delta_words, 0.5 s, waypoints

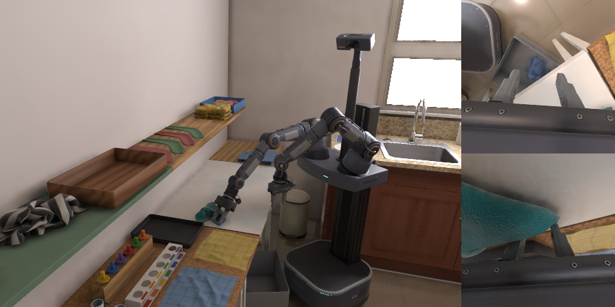R -56 911 1552, -44 76 -48, 74 0 -67, 38. L 252 799 1525, 0 100 0, -86 0 -52, 55. Base. Camera 1670, 0 33 94, 100 -1 0

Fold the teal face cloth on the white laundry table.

R right 1 down 2 away 1 tipaway 0 L right 0 B500500500
